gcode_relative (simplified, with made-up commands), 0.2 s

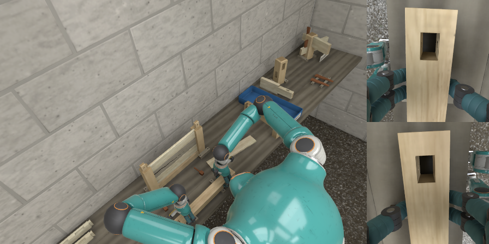R 336 -93 45, 0 1 -100, -100 -1 0, 40, tips 0 -28 145, 12 28 146, -12 28 147. L 335 169 45, 0 0 -100, 100 -1 0, 39, tips 0 28 145, 12 -28 147, -12 -28 146. Base. Camera -148 396 1219, 58 -39 -72, -67 -73 -14

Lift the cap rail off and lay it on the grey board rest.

T1 G91 G1 X0.0 Y0.0 Z0.0 A0.0 B0.0 C0.0 S40.6
T1 M100 (thumb) 0.0 -6.2 1.1
T1 M100 (index) 0.0 6.1 1.0
T1 M100 (middle) 0.0 6.1 1.0
T2 G91 G1 X0.0 Y0.0 Z0.0 A0.0 B0.0 C0.0 S40.5
T2 M100 (thumb) 0.0 6.2 1.1
T2 M100 (index) 0.0 -7.0 1.0
T2 M100 (middle) 0.0 -6.1 1.0
